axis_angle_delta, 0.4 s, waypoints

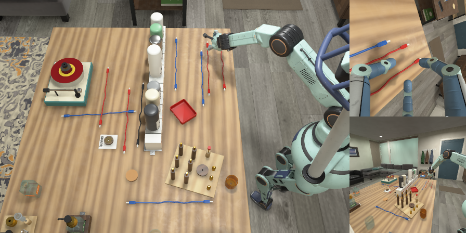R 737 -81 125, 56 -37 -74, -15 -93 34, 52, tips 0 -34 147, 29 17 147, -30 17 147. Base. Camera -39 936 1469, 37 -34 -87, -68 -74 0

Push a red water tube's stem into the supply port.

position: 4.2 -1.4 -5.3; rotation: -0.05 -0.86 0.51 0.6; gripper: 5.2; thumb: 0.0 0.0 0.0; index: 0.0 0.0 0.0; middle: 0.0 -0.1 0.0
